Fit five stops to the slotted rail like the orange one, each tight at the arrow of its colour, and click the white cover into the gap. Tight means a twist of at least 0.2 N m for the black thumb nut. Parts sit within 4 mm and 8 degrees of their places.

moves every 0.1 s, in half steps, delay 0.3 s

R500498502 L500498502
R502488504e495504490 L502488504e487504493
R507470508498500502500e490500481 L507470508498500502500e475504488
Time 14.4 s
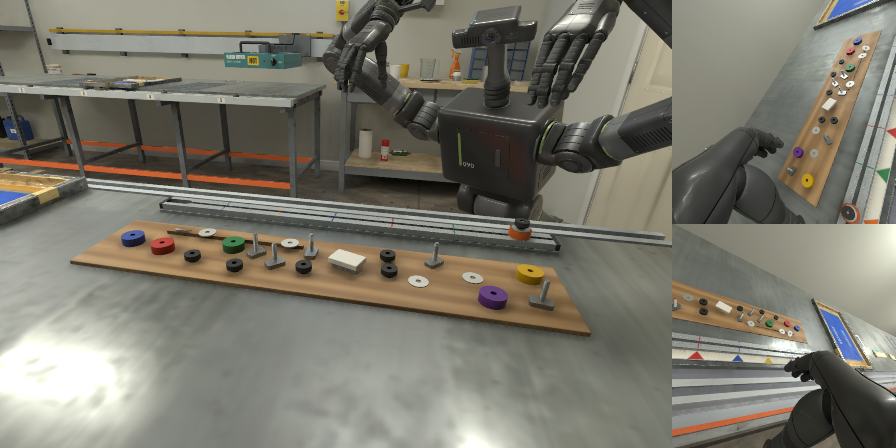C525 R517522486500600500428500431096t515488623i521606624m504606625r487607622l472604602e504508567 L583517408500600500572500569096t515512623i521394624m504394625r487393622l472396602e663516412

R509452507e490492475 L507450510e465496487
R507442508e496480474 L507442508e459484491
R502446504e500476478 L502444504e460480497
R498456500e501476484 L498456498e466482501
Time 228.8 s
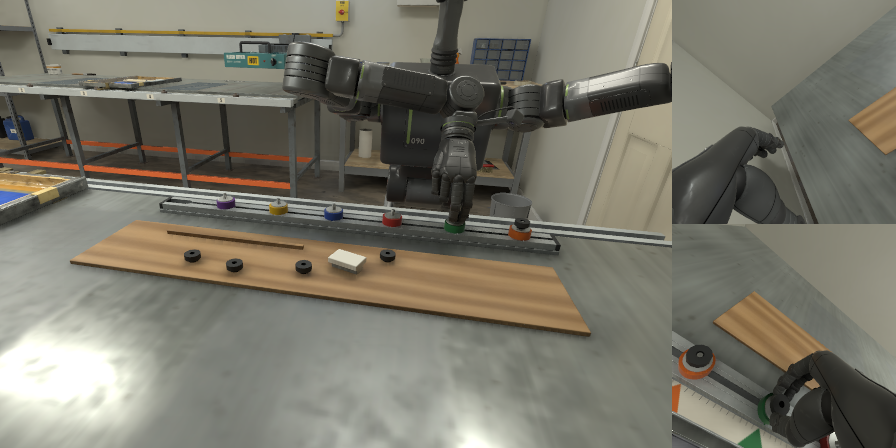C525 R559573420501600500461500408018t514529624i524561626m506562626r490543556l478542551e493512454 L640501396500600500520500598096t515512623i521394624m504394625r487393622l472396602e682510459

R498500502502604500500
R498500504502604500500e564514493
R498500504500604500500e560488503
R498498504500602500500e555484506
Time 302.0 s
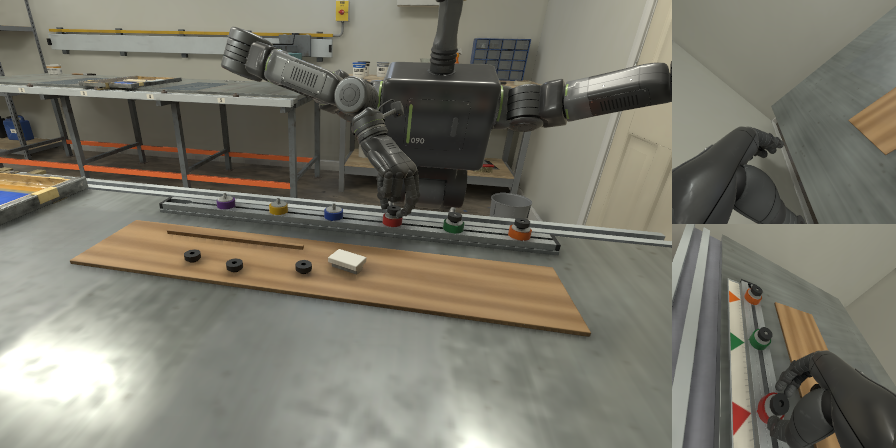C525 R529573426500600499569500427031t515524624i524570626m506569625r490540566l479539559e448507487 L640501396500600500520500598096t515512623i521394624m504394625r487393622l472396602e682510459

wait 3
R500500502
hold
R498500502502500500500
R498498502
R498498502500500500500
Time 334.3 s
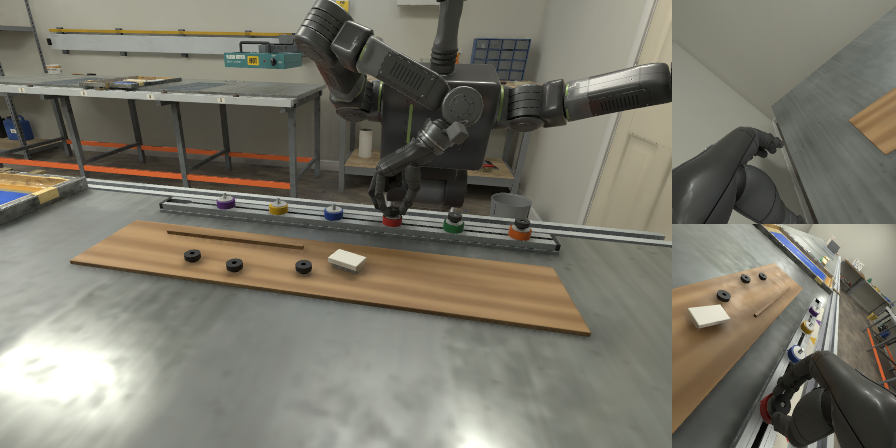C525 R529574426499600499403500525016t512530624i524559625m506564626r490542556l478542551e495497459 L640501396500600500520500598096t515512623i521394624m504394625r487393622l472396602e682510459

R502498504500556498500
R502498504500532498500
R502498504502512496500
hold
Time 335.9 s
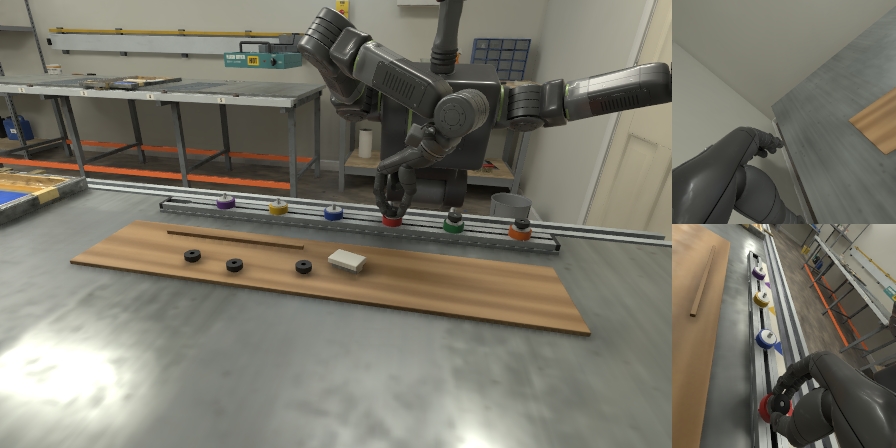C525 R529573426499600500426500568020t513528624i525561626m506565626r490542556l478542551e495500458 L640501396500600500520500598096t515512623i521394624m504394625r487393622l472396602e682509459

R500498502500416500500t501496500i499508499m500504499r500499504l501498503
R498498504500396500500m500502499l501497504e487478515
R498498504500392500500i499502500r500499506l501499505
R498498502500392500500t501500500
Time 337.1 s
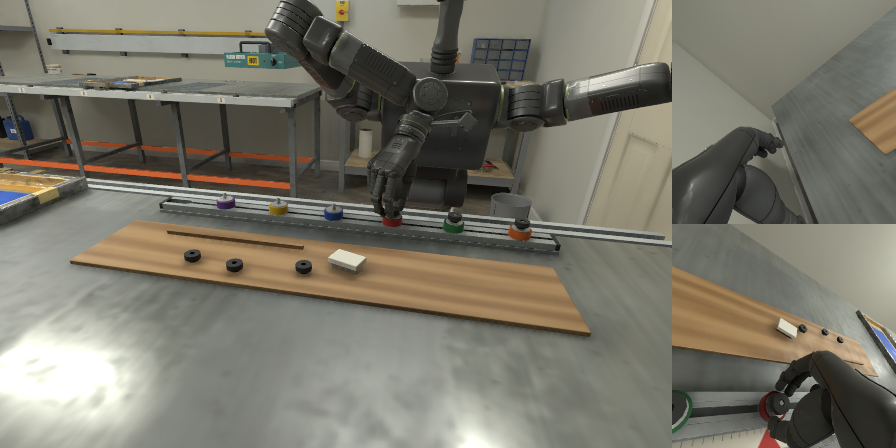C525 R529574427500600500449500414031t515523624i524570625m506570625r490540566l478539559e471494472 L640501396499600500520500598096t515512623i521394624m504394625r487393622l472396602e682510459

hold
hold
hold
hold
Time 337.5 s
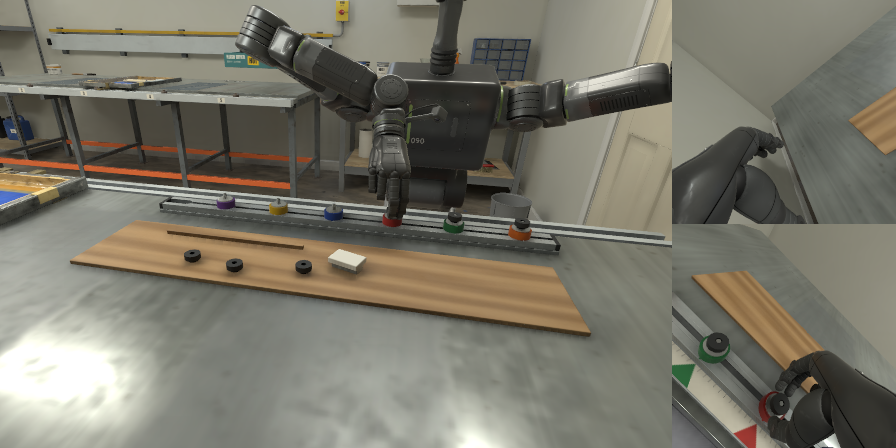C525 R529573427500600499504499400031t515523624i524570625m506570625r490540566l478539559e459497480 L640501396500600500520500598096t515512623i521394624m504394625r487393622l472396602e682510459

R498498502500504500500t500504500i500495500m500496500
R500498502500508500500
R500498502500510500500i500495500m500496500
R500498502500510500500t500503500i500495500m500496500
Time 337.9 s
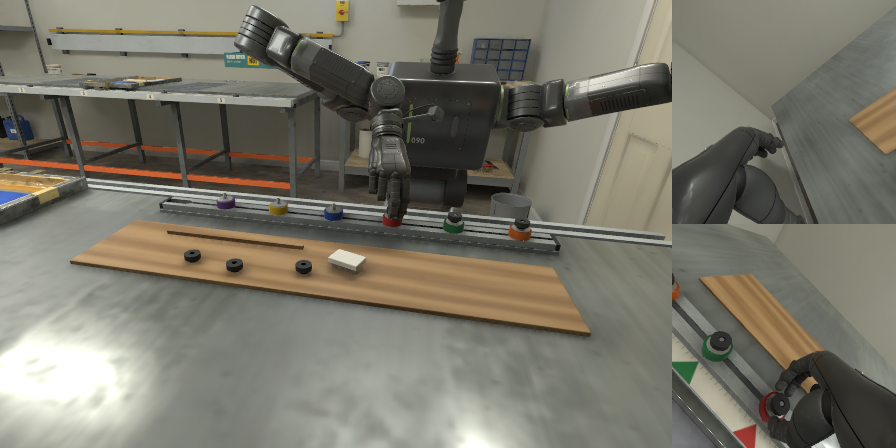C525 R529574426500600499504499400031t515524624i524569625m506570625r490540566l478539559e459498480 L640502396499600500520500598096t515512623i521394624m504394625r487393622l472396602e682510459

R498498502500514500500t500503501i500495500m500496501
R498498502500520500500t500500501i500499500m500498501
R498498502500538500500t501509498i499495498m500496498r500500499l501500499
R498498502500556500500t503520493i498490496m500492495r500500497l501500497
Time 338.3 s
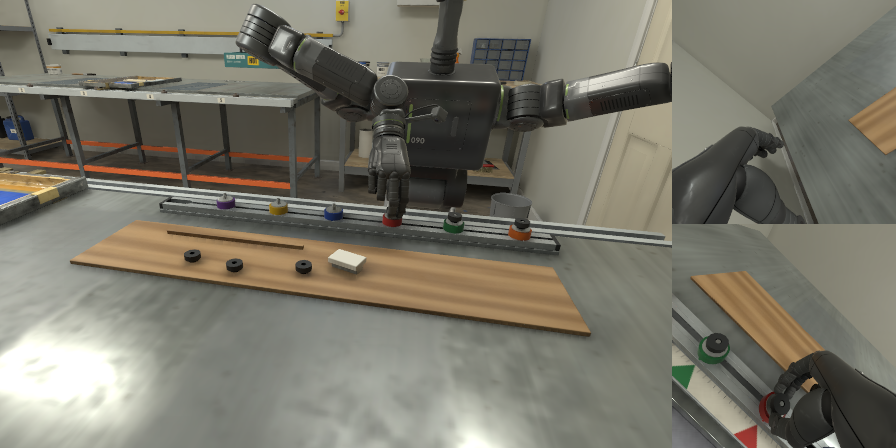C525 R529574426500600500497500400022t514527624i524564626m506565625r490540566l478539559e461497479 L640501396499600500520500598096t515512623i521394624m504394625r487393622l472396602e682510459

R500498502500568500500t504527489i498486495m499488494
R500498502500568500500t505518494i498490497m500492497r500500497e563486463
R498496502500570500500t507519494i498490497m499491497r500500497l501500498
R496496502500570500500t509522492i497490496m500489495l501501498
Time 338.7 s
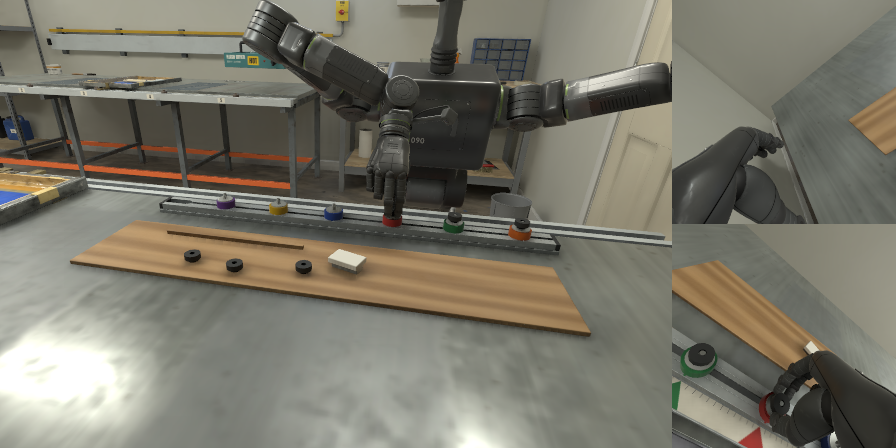C525 R529574427500600500467500406018t512529624i524562625m506564625r490540564l479539557e469495473 L640501396500600500520500598096t515512623i521394624m504394625r487393622l472396602e682510459

R496498502500568500500t509525491i497489496m499487494r500500497l500501498e554498472
R496498504500568500500t507524491m499486493r500501497l500500498
R494498506502570500500l500500498
R492498507502568500500t510523491m498484493r500501497l500501498
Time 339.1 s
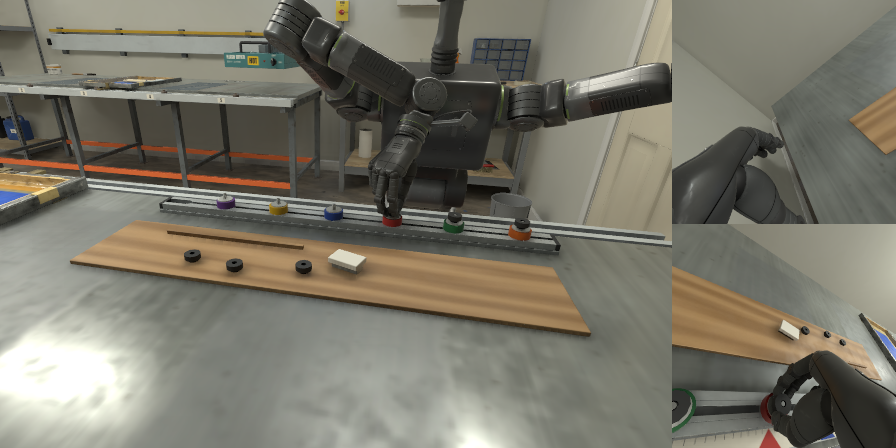C525 R530574426501600499427500432016t512531623i524560625m507565625r490540561l479540555e481493467 L640502396499600500519500598096t515512623i521394624m504394625r487393622l472396602e682509459

R495498508502552500500e533504485
R495498508502536502500t514523491i498492497r500501498l500501499
R495498508502528502500
R498498506500492500500t508523491i498491497m500481492r500501499l500501499
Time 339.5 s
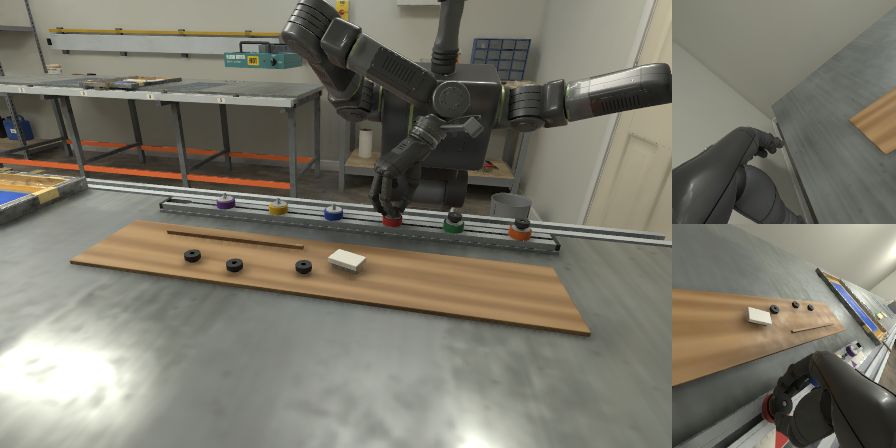C525 R530574425501600499404500471015t508532623i524558624m506566625r490541558l479541552e489494463 L640502396500600500520500598096t515512623i521394624m504394625r487393622l472396602e682509459

R499498508500480498500t504522492m500480492r499501499
hold
Rt500521492i498490497
hold
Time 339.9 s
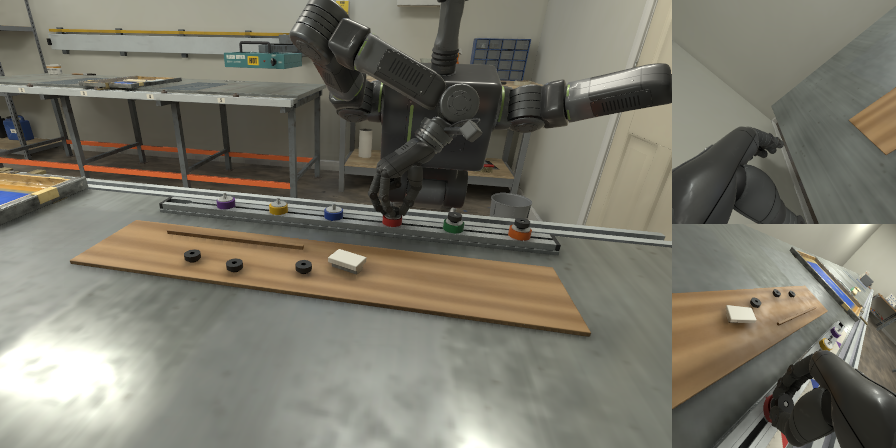C525 R530574425500600499403500477011t519535622i524557624m505566625r490542556l478542551e489494463 L640502396499600500520500598096t515512623i521394624m504394625r487393622l472396602e682509459

R500498502500500500500t499522491m500480491r500501500
hold
Rt498522491
hold
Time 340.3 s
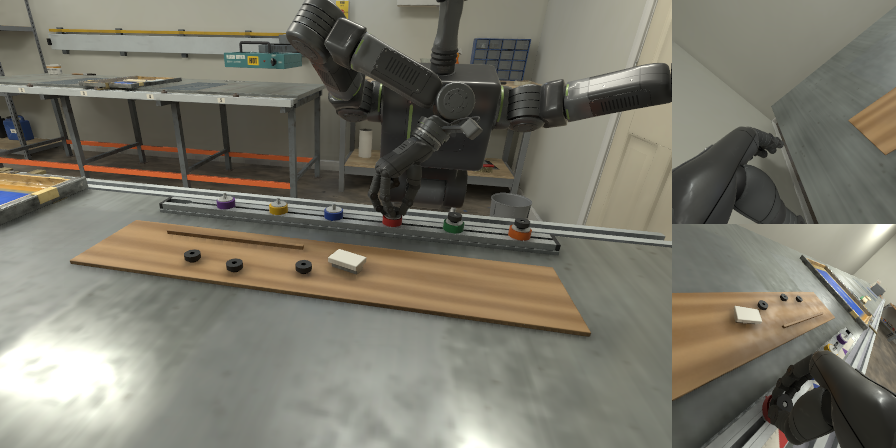C525 R530574425500600499403500475011t519534623i524556625m505565625r489543556l478542551e489494463 L640502396499600500520500598096t515512623i521394624m504394625r487393622l472396602e682510459

R498498502500500500500
hold
hold
Rt497522491i498492497
R498498502500500500500
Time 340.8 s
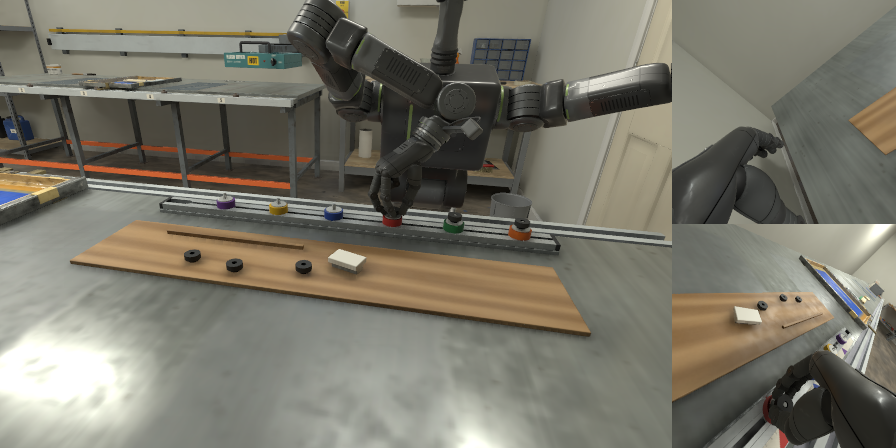C525 R530574425500600498403499476011t518534623i524555625m505565625r490543556l478542551e490494463 L640501396499600500520500598096t515512623i521394624m504394625r487393622l472396602e682510459

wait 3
R498498504502496500500t497519493i498494498m501482492
R500498506504490500500t498508497i499498499m501492497
R501498508504488498500t500499500i500500499m499500500
R501498508502488498500i500501500m499501500
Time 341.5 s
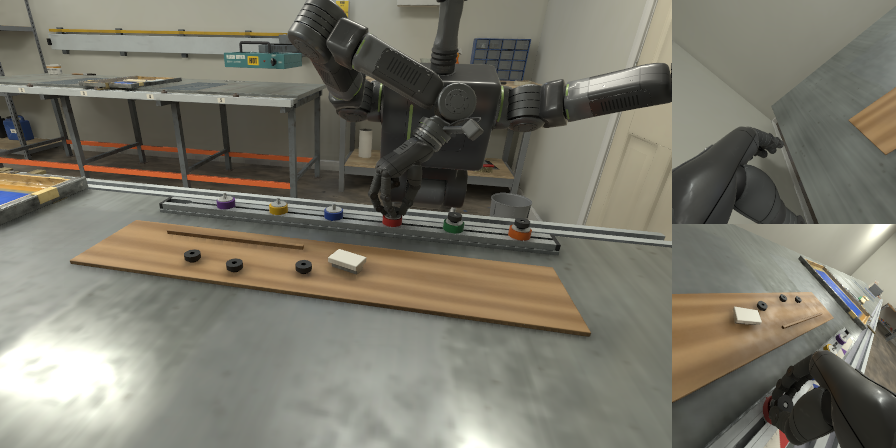C525 R530574425499600498403499476011t518534623i524555624m505565625r490543556l478542551e490494463 L640501396499600500520500598096t515512623i521394624m504394625r487393622l472396602e682510459

R498498506500490500500t499498500m499501500
R498498506500486500500t499498500i500501500m500502500
R498498506500460500500t499495500i500503499m500504499
R496498506500430500500t498493500i500511499m501506499r500500503l500500503
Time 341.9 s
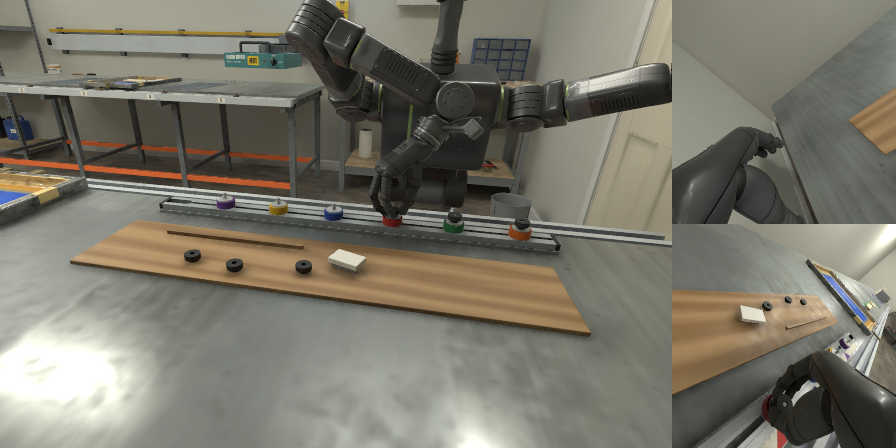C525 R530573425500600500405500468015t519532623i525558625m504567626r490543556l478542551e488494463 L640502396500600500520500598096t515512623i521394624m504394625r487393622l472396602e682510459

R496498504500414500500t498494501i499512500m502504500r500498506l501498505
R496498504500410498500t498497501m502500500r501496505l501498506e429502538
R498498504500412498500t498499501i499502501m501497500r500498505l500499503
R498498504498416500500r500501503l500500502
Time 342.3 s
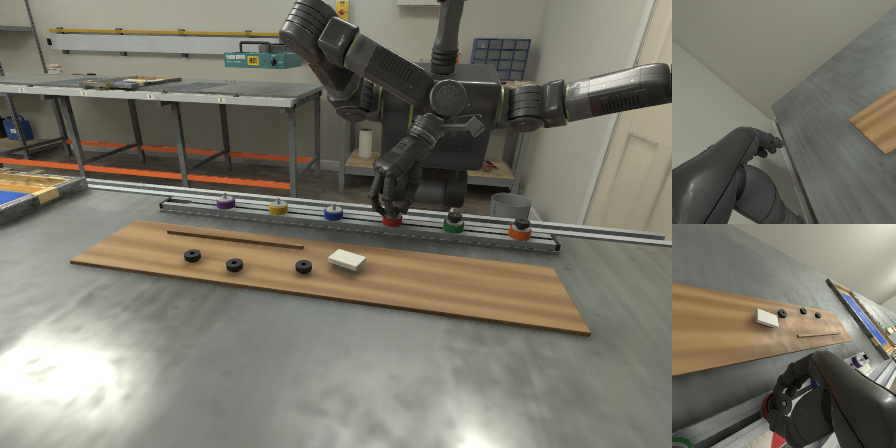C525 R530573426500600501421500439027t517527623i525565624m505572625r490543558l478542552e480494467 L640501396499600500520500598096t515512623i521394624m504394625r487393622l472396602e682510459

R500496502498446500500r500501503l500500502
Ri500499500r500500502
R500498502
Rr500499501l500499501
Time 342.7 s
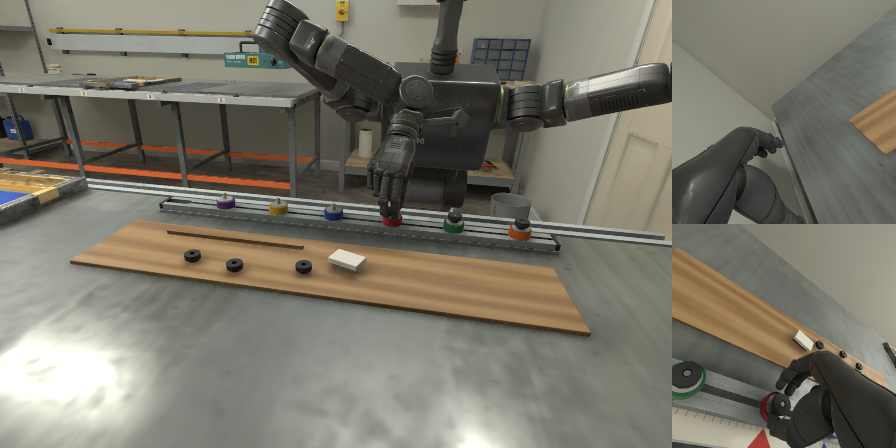C525 R530573426499600500469500405031t515524624i524570625m506570625r490541564l478540557e467496474 L640501396499600500520500598096t515512623i521394624m504394625r487393622l472396602e682510459

hold
R496498502500502498500t500505500i500495500m500495500r500500501l501499501
R496498506500506500500
R496498506500508500500t500505500i500495500m500495500
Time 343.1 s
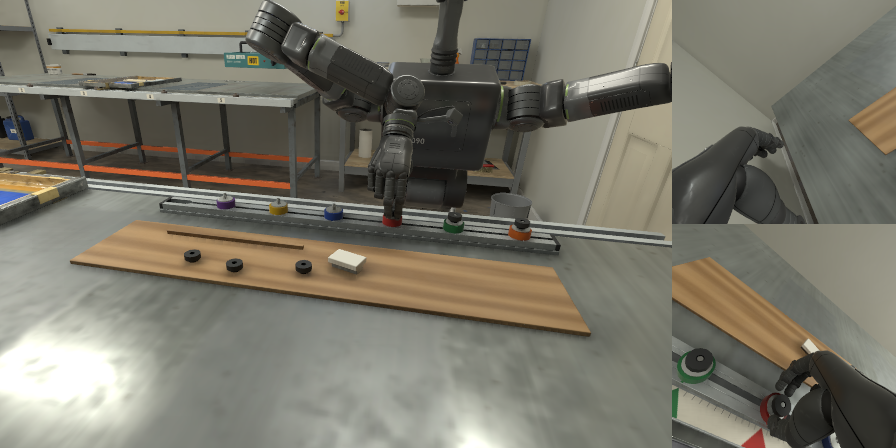C525 R530573426500600500473500404030t515524624i524570625m506570625r490540565l478540559e466496474 L640502396499600500520500598096t515512623i521394624m504394625r487393622l472396602e682510459

R498496504500510500500t500505500i500495500m500498500
R498496502500512500500t500501500i500499500m500499500
R498498502500516500500t501511497i499494498m500495498r500500498l500500499
R498498502500526500500t502521492i498489496m499489495r500500497l500500497e527492486
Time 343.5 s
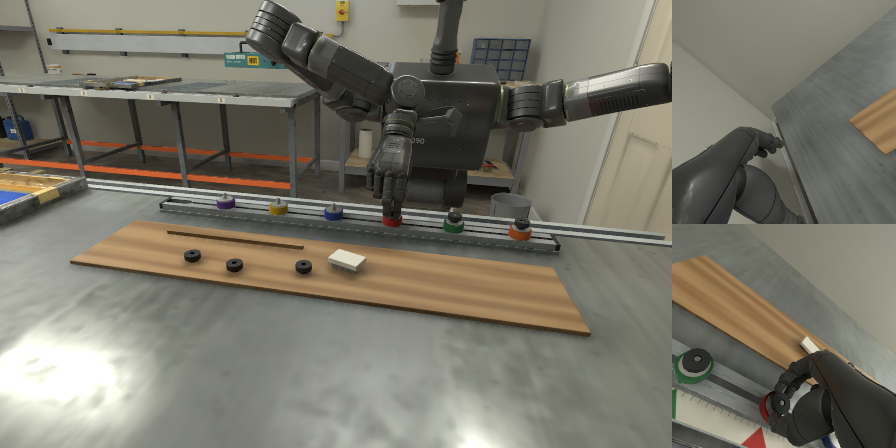C525 R529573427500600500469500405022t515529625i524565626m506566626r490540566l479539560e467496474 L640501396499600500520500598096t515512623i521394624m504394625r487393622l472396602e682510459

R498498502500544500500t502520493l501500497
R498496502500556500500m500490497r500500497
R498496502500560500500t505521493i498489497m500490497r500500497l501501497
R496496502500560500500t506524492i498488497m500488496e552492476
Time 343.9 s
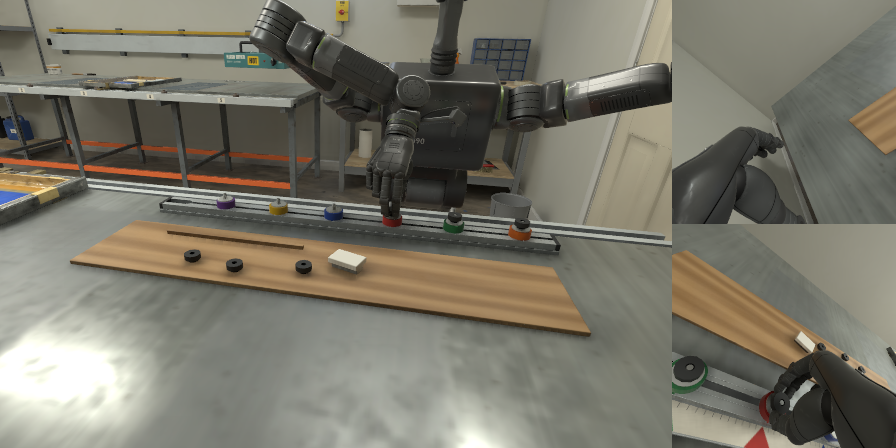C525 R529573427500600501455501411018t514531624i524564625m506565625r490540564l479539558e472494471 L640501396500600500520500598096t515512623i521394624m504394625r487393622l472396602e682510459

R496498504500560502500t506526490i498488496m499485494r500500497l500500498
R496498506500560502500t507526490m499484493r500500497l500500498
R494498506502560500500t509526490l500500498
R495498508502552500500t511526490m498482492r500501497l500501498
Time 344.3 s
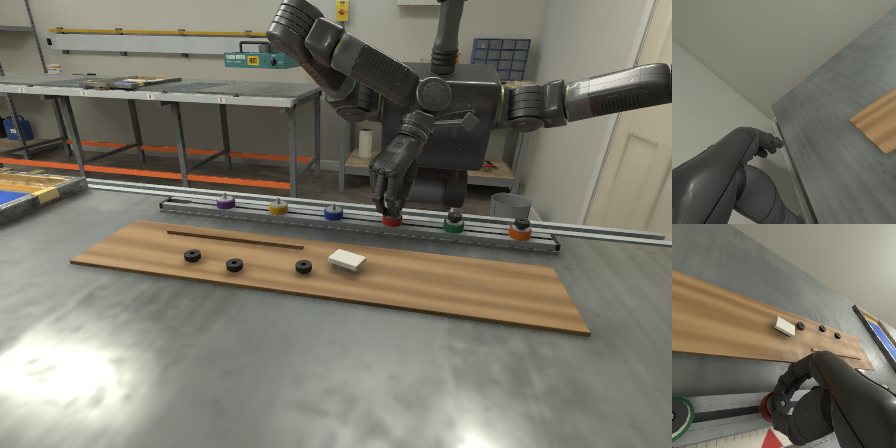C525 R530573426501600500423500436016t512532624i524561625m507566626r490540561l479540555e482493466 L640501396500600500520500598096t515512623i521394624m504394625r487393622l472396602e682509459

R495498508502538500500
R495498508500528500500t513526490l500501499
R495498508502522500500
R498498504500494500500t516526490r499501499l500501499
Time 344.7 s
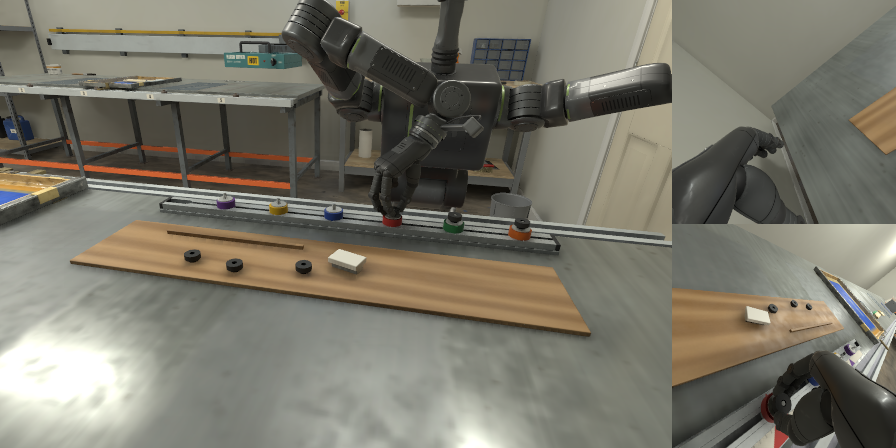C525 R530573426500600500405500469015t509532623i525560625m506566626r490541558l479540552e488494463 L640502396500600500520500598096t515512623i521394624m504394625r487393622l472396602e682509459

hold
Rt517526489r499502499
hold
hold
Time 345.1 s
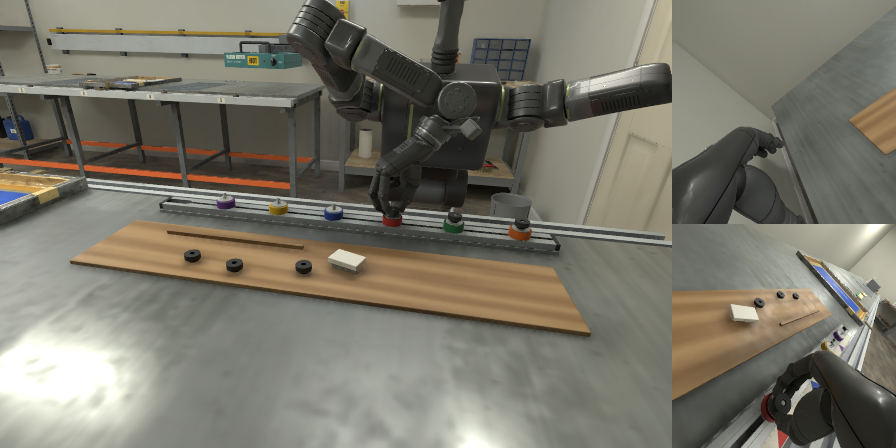C525 R530573426500600499404500473015t509533623i525560625m506566625r490541556l478541551e488494463 L640502396499600500520500598096t515512623i521394624m504394625r487393622l472396602e682509459

R498496502502502500500t511518494i497493497m500489495
Rt502504499i499498499m500497499r500499500
R496494502502502500500t500499500i500501500m500501500
Rt500499500i500501500m500501500
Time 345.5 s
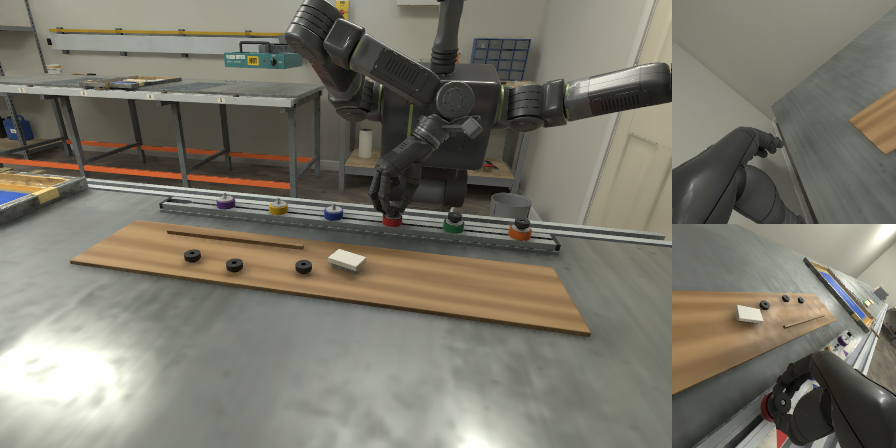C525 R530573426500600499404500472015t510533623i525560625m506566625r490543556l478542551e488495463 L640502396499600500520500598096t515512623i521394624m504394625r487393622l472396602e682509459

R498492504t501498500i500502500m500501500
R498486504t501498500i500503500m500502500
R496468500500498500500t502493500i500507500m500506500r500499502l500499501
R489450493500494500500t504488501i500514500m500511500r500499504l501497503
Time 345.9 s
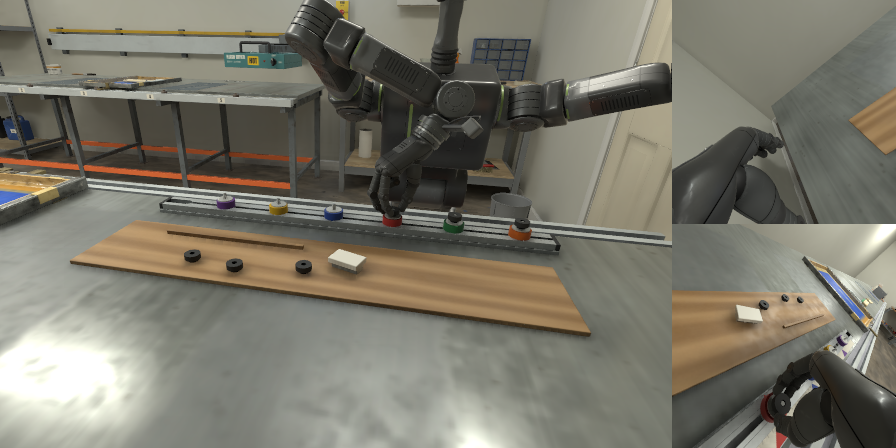C525 R530573426500600500404500473020t509530624i526562625m506568626r490542556l478542551e488494463 L640501396499600500520500598096t515512623i521394624m504394625r487393622l472396602e682509459

R470452472500484500500t504487501i499514501m500511500l501498505
R448470454500472500500i498509500m500505499r500499506
R433486439500464500500t502496500l500500502
R429494433500460500500r500500504l500500502e444512522
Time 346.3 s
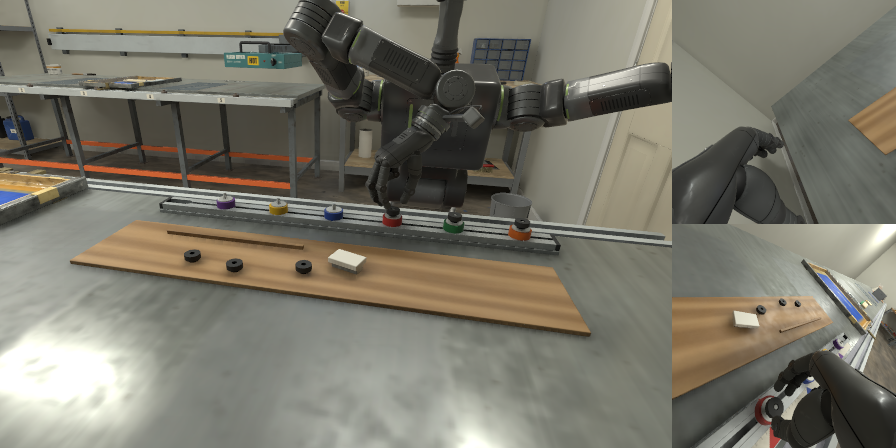C525 R528566425500600501405500470038t512521624i526573625m506576626r490541559l478540553e485492466 L640501396499600500520500598096t515512623i521394624m504394625r487393622l472396602e682509459

R429498433498458500500r500500502
R429498433498458498500r500500502l500500502
R429498435498460498500r500500502
R427498433498460500500l501500502
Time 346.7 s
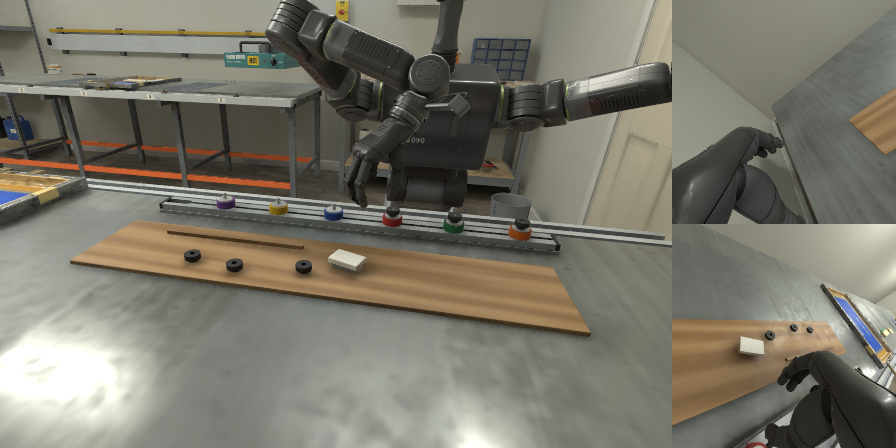C525 R515563412500600501415501447048t514515624i524579625m506579625r490540564l478539557e474494470 L640501396500600500520500598096t515512623i521394624m504394625r487393622l472396602e682509459

R427500433498460500500
R429502433498460500500
R435508439498464500500
R444516448498468500500
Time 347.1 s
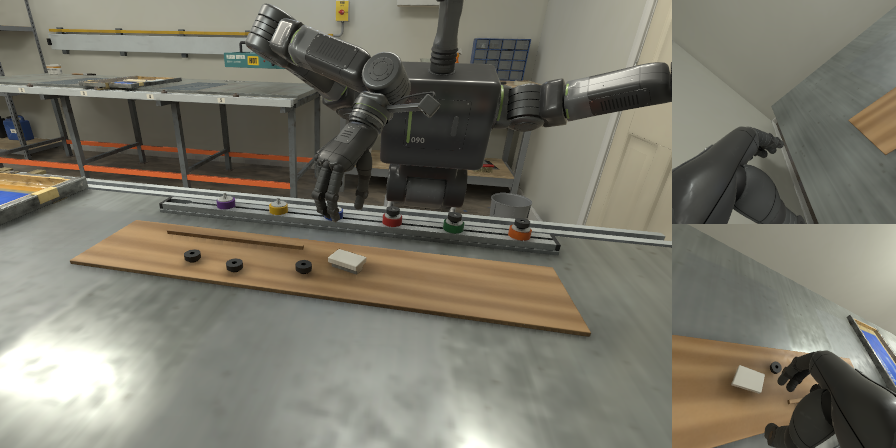C525 R501563398500600501433501425048t515515624i524579625m506579625r490540566l479539559e463500474 L640501396499600500520500598096t515512623i521394624m504394625r487393622l472396602e682509459

R463526469498478498500
R483532487498490498500e494518496
R496522498
hold
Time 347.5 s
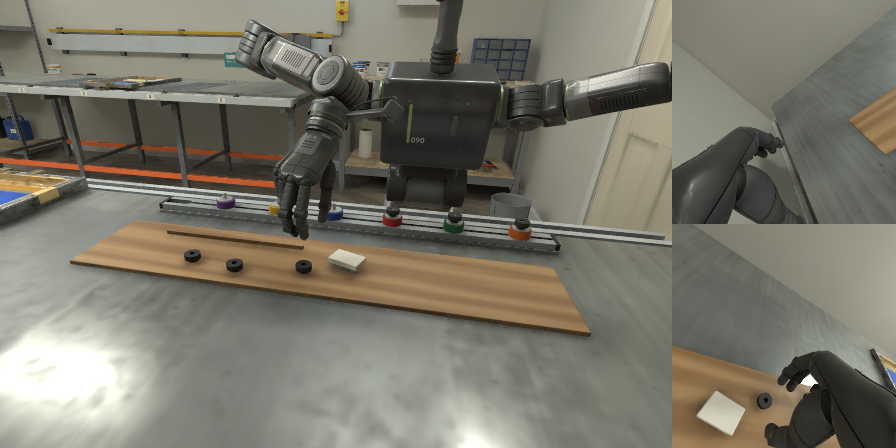C525 R489566386500600501453501412048t515515624i524579625m506579625r490540566l479539559e458506475 L640501396499600500520500598096t515512623i521394624m504394625r487393622l472396602e682510459

hold
hold
hold
R500498502
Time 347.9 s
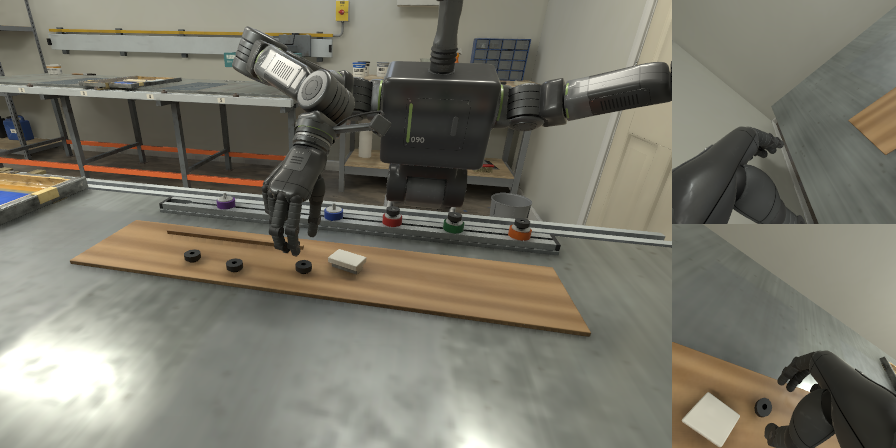C525 R488570385500600501455501411048t515515624i524579625m506579625r490540566l479539559e458507475 L640501396499600500520500598096t515512623i521394624m504394625r487393622l472396602e682509459

hold
R502496500
hold
R500498502
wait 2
R498514502500498500500t500503500i500498500m500498500
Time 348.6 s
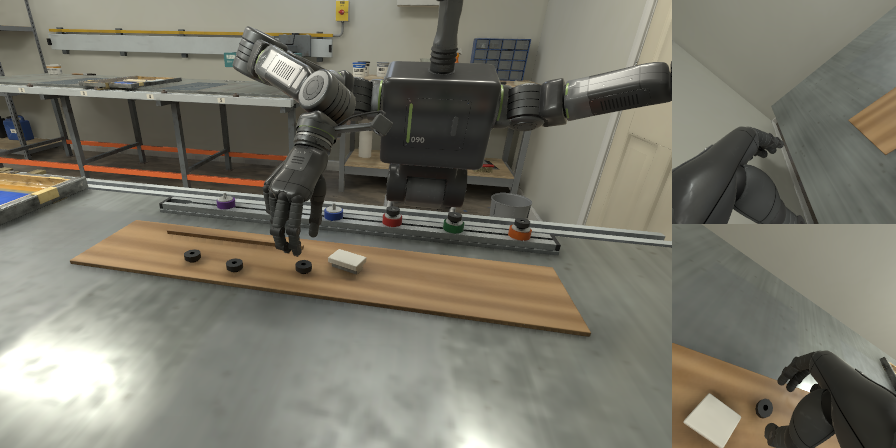C525 R488570385500600501455501411048t515515624i524579625m506579625r490540566l479539559e459507475 L640501396499600500520500598096t515512623i521394624m504394625r487393622l472396602e682509459

R500530500t500505500i500495500m500496500
R500540502m500496500
R500538502t500504500i500496500m500496500
R498534502t500504500i500496500m500496500
R498528502t500504500i500496500m500496500
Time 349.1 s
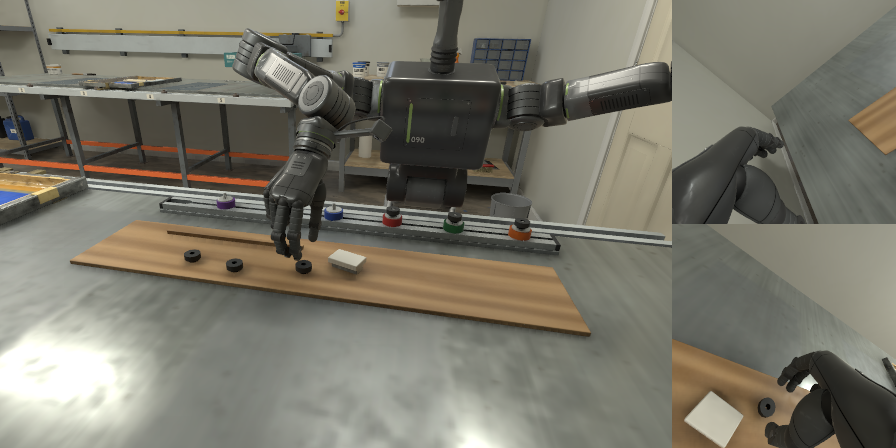C525 R488574385500600501456501410042t515518624i524576625m506576625r490540566l479539559e458509474 L640501396499600500520500598096t515512623i521394624m504394625r487393622l472396602e682509459

R498514502t500504500i500496500m500496500
Rt500504500i500496500m500496500
Rt500504500i500496500m500496500
Rt500504500i500496500m501496500
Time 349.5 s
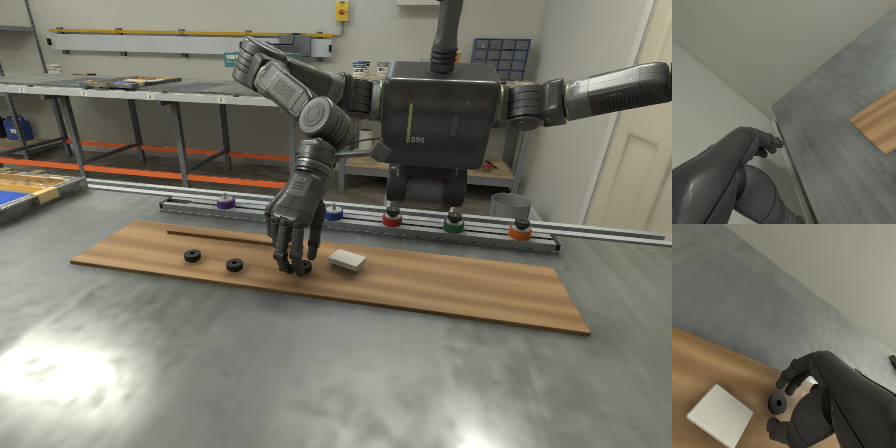C525 R488581385500600501456501410033t515523624i524571625m506571625r490540566l479539559e458512473 L640501396500600500520500598096t515512623i521394624m504394625r487393622l472396602e682509459

Rt500504500i500496500m501496500
Rt500505500i500496500m500496500
Rt500502500i500496500m500496500
Ri499500500m499500500
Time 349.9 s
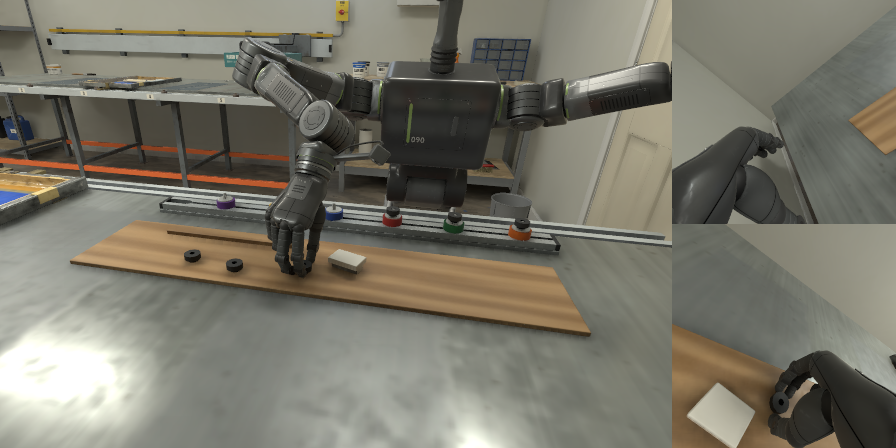C525 R488581385500600501456501410024t515527624i524566625m506566625r490540566l479539559e458512473 L640501396500600500520500598096t515512623i521394624m504394625r487393622l472396602e682509459

Rt501506498i499498499m500499499r500500499l500500499
Rt501511497i499497499m500497499r500500497l500500497
Rt501512496i500495498m500495498
R500484502t501511497i500494498r500500497
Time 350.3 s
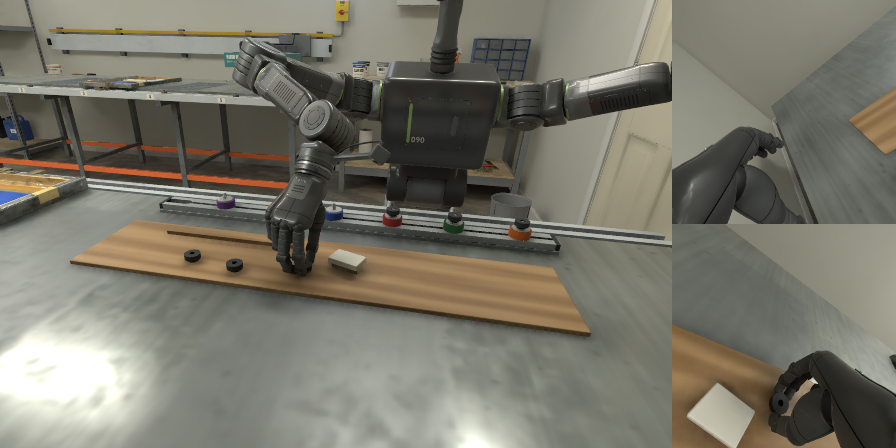C525 R488581385500600501456501410021t515528625i523565625m506565625r490540566l479539559e458512473 L640501396499600500520500598096t515512623i521394624m504394625r487393622l472396602e682509459

R500460502m500495498r500500497l501501498
R498436504498498500500l501501498
R498422506i499494499r500500497l501501498
R504430522500490500500r500500497l500500498
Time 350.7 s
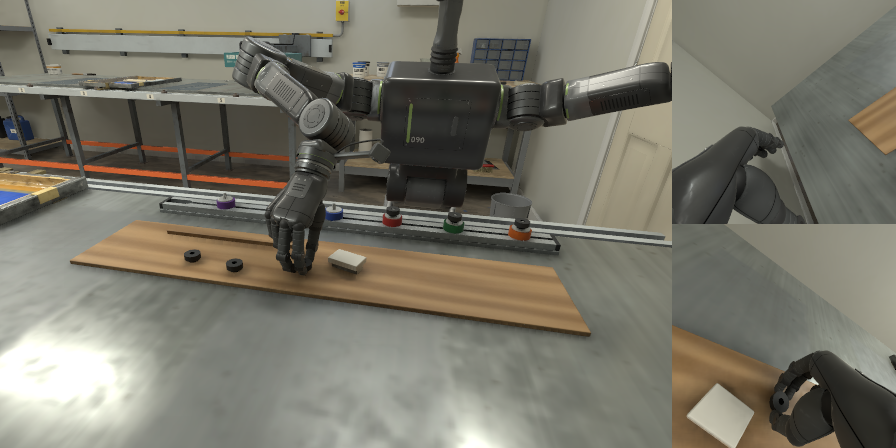C525 R488578385500600501456501410019t515530624i524565625m506564625r490540563l479539556e458511473 L640502396500600500520500598096t515512623i521394624m504394625r487393622l472396602e682509459

R508448546500478500500e475476540
R509470565500468500500r500501497l500500498e460488553
R512486573500464500500e454498560
R512496577502462500500
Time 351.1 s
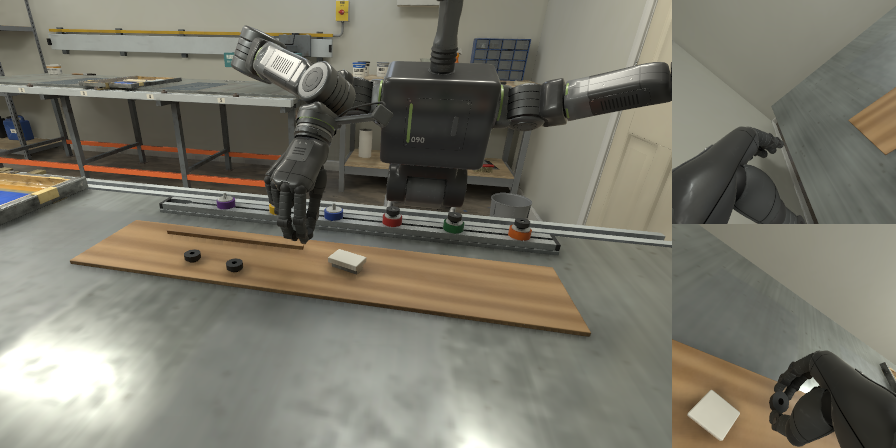C525 R489565389500600500463500407019t515530624i524565625m507564625r490540559l479540553e455505479 L640502396499600500520500598096t515512623i521394624m504394625r487393622l472396602e682509459

R512500577502462500500r500501499l500501499
R512498575500462498500
R514496577500460498500
R514498577500462500500r499501499l500501499
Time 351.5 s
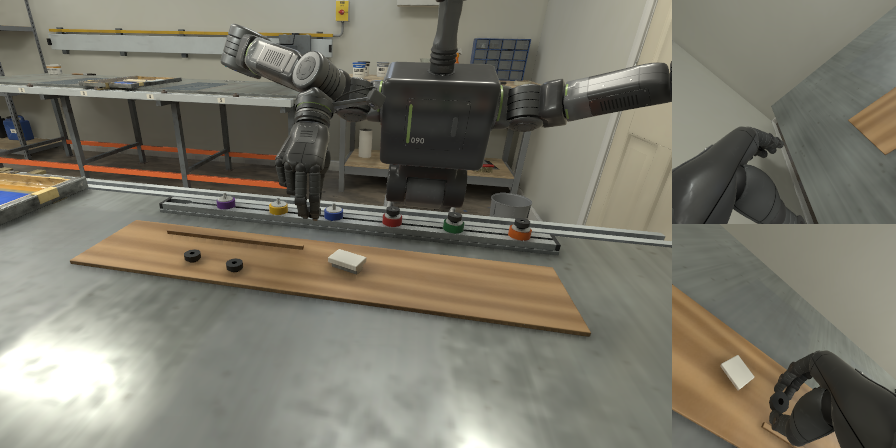C525 R491563404499600500488500401019t515530624i524565625m507564625r490541557l479540552e446506491 L640501396499600500520500598096t515512623i521394624m504394625r487393622l472396602e682510459

R512498575502462500500e470520556
R512500573502462500500e476516554
R511502569502464500500
R510512557500472498500
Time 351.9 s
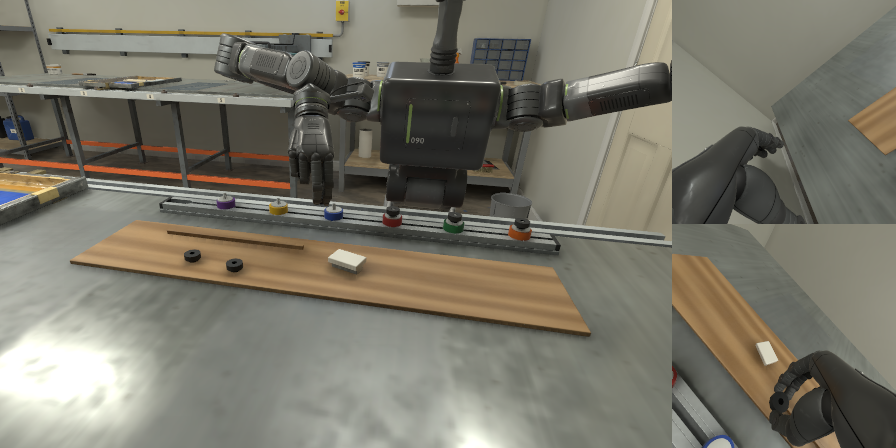C525 R494563419500600500515500401019t515530624i524565625m507564625r490542556l478542551e438511503 L640501396499600500520500598096t515512623i521394624m504394625r487393622l472396602e682510459

R507522538500482498500t500509498i499493498r500501500
R503522518
R500512506502498500500
hold
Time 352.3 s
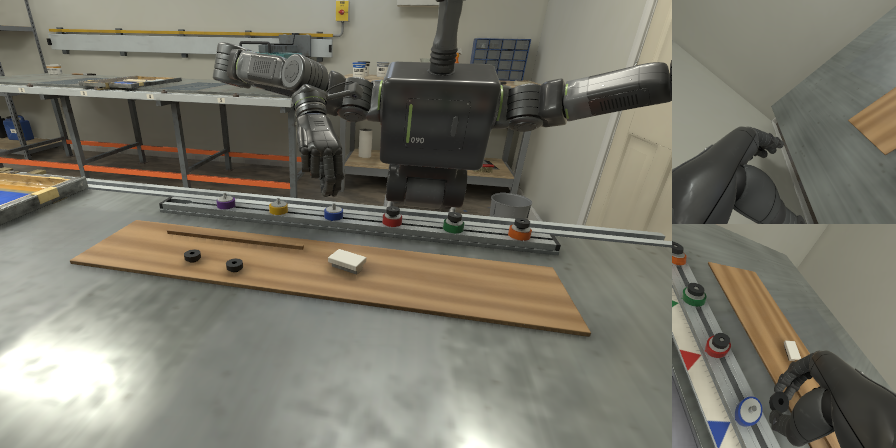C525 R496565430500600499535499406019t515530624i524565625m507564625r490542556l478542551e435515512 L640501396500600500520500598096t515512623i521394624m504394625r487393622l472396602e682510459

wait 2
R502500504
R506502506
R509504507
R511504507
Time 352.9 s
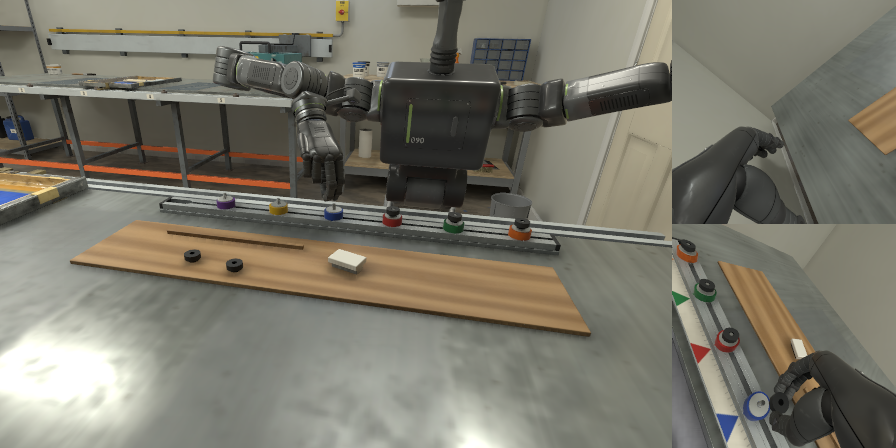C525 R496567431500600500536500407019t515530624i524564625m507564625r490543556l478542551e434516512 L640501396500600500520500598096t515512623i521394624m504394625r487393622l472396602e682510459

R509504507
R506506506
R504508506
R504510506
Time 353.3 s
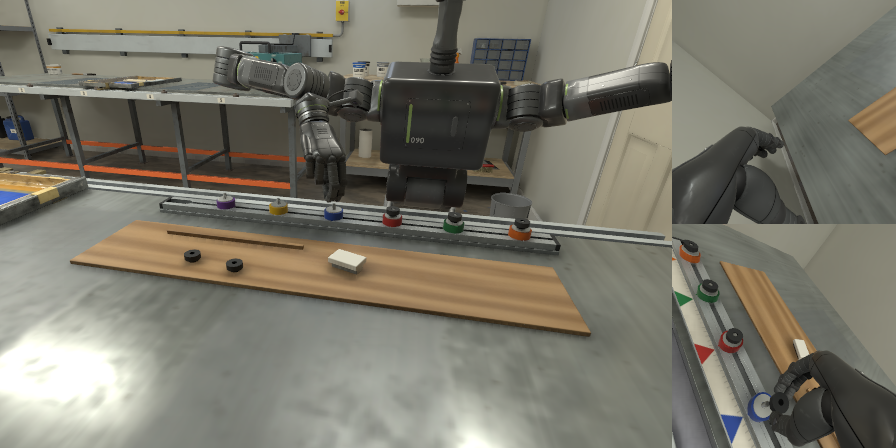C525 R498568432500600500536500407019t515530624i524564625m507564625r490543556l478542551e435516512 L640501396500600500520500598096t515512623i521394624m504394625r487393622l472396602e682510459

R502510504
R500510502
R500510502
R500508502
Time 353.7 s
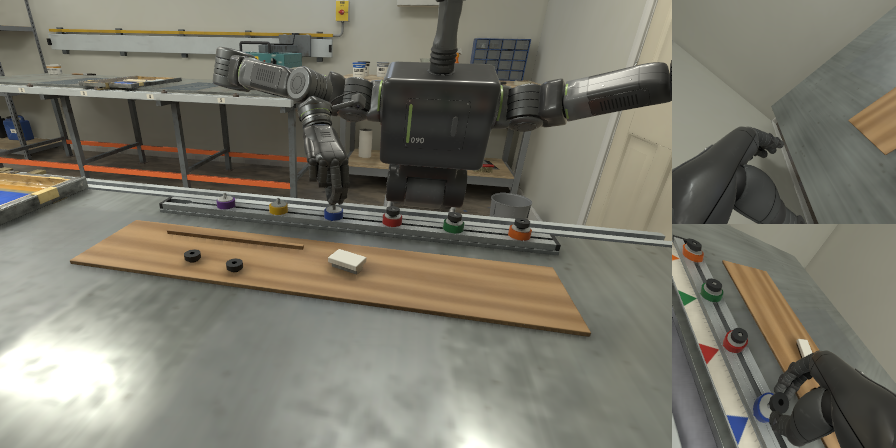C525 R499570433500600500536500407019t515530624i524564625m507564625r490543556l478542551e435517511 L640501396500600500520500598096t515512623i521394624m504394625r487393622l472396602e682510459

hold
hold
Rt502511497
hold
